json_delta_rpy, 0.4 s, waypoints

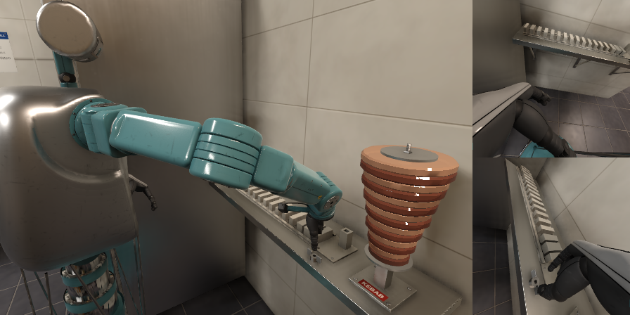R 443 -546 68, -1 -5 -100, 93 36 -3, 18, tips 15 23 125, 15 71 126, 7 43 74. L 228 50 56, -29 -70 -65, -90 -3 44, 96, tips 15 12 123, 21 -106 124, 4 -106 125. Base. Camera -135 -791 509, 70 65 -31, 68 -73 -2

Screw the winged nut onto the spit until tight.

{"right": {"position": {"x": 4.2, "y": 0.1, "z": -53.9}, "rotation": {"roll": 3.4, "pitch": -0.6, "yaw": -5.0}, "thumb": {"thumb_x": 0.1, "thumb_y": 0.0, "thumb_z": 0.0}, "index": {"index_x": 0.0, "index_y": -0.5, "index_z": -0.1}, "middle": {"middle_x": 0.0, "middle_y": 0.0, "middle_z": 0.1}}, "left": {"position": {"x": -0.2, "y": 0.2, "z": -0.7}, "rotation": {"roll": 0.0, "pitch": 0.1, "yaw": 0.0}}}
